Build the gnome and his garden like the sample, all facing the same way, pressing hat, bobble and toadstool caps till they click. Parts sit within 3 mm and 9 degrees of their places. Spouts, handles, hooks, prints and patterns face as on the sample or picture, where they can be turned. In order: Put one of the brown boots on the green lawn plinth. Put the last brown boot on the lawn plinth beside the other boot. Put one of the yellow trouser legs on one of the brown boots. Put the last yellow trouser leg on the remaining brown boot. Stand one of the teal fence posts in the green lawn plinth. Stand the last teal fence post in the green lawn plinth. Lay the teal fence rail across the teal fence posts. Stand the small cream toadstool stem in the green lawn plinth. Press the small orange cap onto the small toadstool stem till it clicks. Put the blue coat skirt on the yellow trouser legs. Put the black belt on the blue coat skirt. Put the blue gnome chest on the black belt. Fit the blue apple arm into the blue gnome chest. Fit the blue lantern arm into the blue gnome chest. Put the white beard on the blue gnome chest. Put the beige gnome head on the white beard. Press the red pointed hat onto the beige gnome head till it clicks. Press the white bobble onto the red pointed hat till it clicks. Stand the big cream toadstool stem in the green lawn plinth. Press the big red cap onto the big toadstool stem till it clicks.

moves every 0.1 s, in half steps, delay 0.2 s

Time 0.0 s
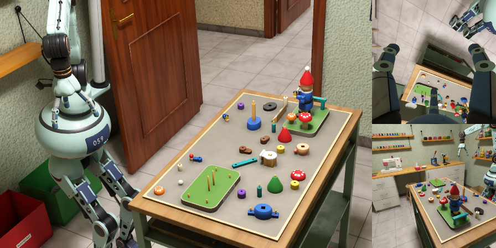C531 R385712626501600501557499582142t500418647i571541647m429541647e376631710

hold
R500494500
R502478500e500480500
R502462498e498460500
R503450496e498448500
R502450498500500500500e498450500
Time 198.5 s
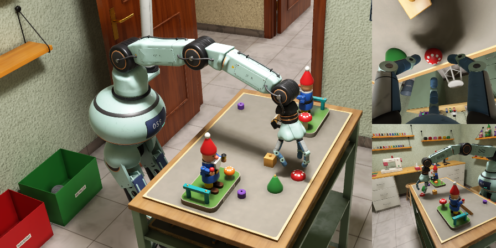C531 R572766608513598482599488505063t500461646i534520646m466520646e497686673

R498502498500500500500
hold
hold
R500512500
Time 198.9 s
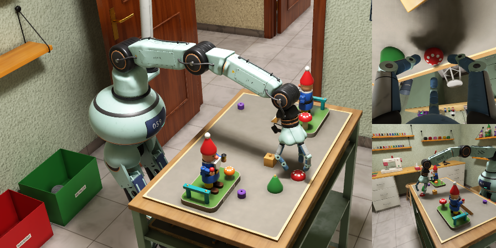C531 R573768607514597481599487506063t500461646i534520646m466520646e498691672

R500526500
R502532498498502500500
R502528498
R500522500
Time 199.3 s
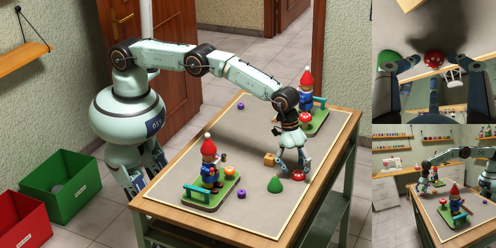C531 R573773607513597481599487506063t500461646i534520646m466520646e498694672

R498514500
R500508500
hold
hold
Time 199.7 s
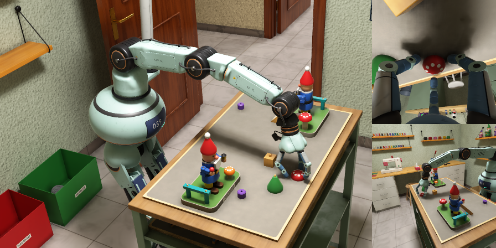C531 R573776607513597480599487505063t500461646i534520646m466520646e498695671

Rt500505500i495497500m505497500
Rt500511500i490494500m510494500
Rt500512500i490494500m510494500
Rm506497500
Rt500502499i496498499m504498499
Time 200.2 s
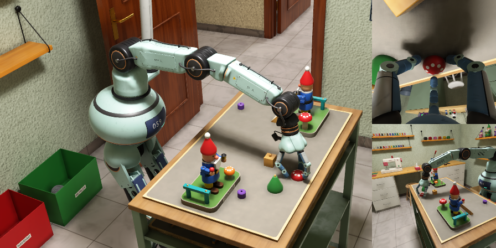C531 R573776607513597480599488505049t500467647i528516647m472516647e498696671

Rt500503499i495497498m506497498
hold
Rt500503499m505498498
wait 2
R484500511
R467498524
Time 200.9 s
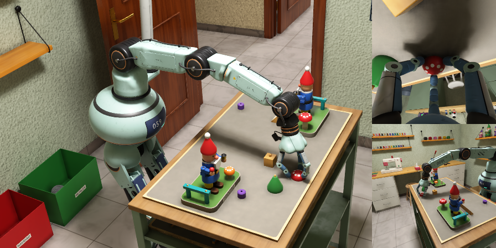C531 R573776607513597480599487505044t500469646i526515646m474515646e498696672

R453498534
R446500538i498499499m504496498
R451502533t500503500i497498499m506496499
R460502527
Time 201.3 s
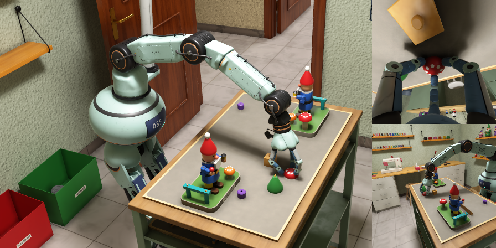C531 R566776612514597480599487505040t500472646i523513645m475515646e496681673

R479502516
Rt500501500m504497499
R500502502t500500499i499500500m501499499
R500500500t500498500i501501500m499501500
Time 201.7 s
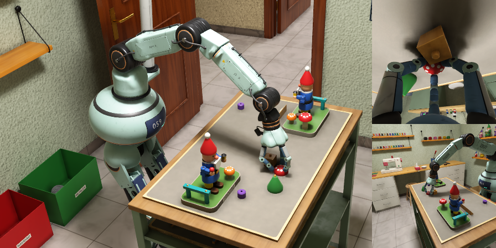C531 R559776616514597480599487505038t500473646i522513645m475515646e493670675

R500498500t500496500i504502500m497502500
Rt500494500i506503500m495503500
Rt500492501i508505501m493504500
Ri507504501m495502500
Ri505503501
